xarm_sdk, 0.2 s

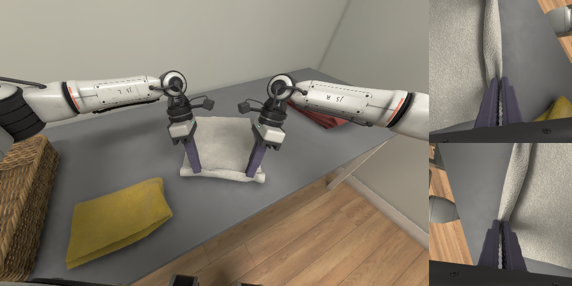R 436 -78 819, -35 18 -92, 94 7 -34, 6. L 434 93 820, -32 -23 -92, -94 -7 35, 6. Base. Head 6 46. Camera 150 8 1234, 69 7 -72, 10 -100 0
right.set_servo_cartesian([435.8, -77.9, 819.0, -159.6, -11.1, 90.0])
right.set_gripper_position(37)
left.set_servo_cartesian([434.4, 93.1, 820.2, 159.3, -11.1, -81.6])
left.set_gripper_position(38)
base.move(0.0, 0.0, 0.0)
head.move(5.6, 45.8)

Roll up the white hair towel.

right.set_servo_cartesian([438.6, -77.6, 818.9, -157.6, -10.9, 89.6])
right.set_gripper_position(17)
left.set_servo_cartesian([436.2, 93.3, 820.1, 157.5, -11.1, -81.3])
left.set_gripper_position(42)
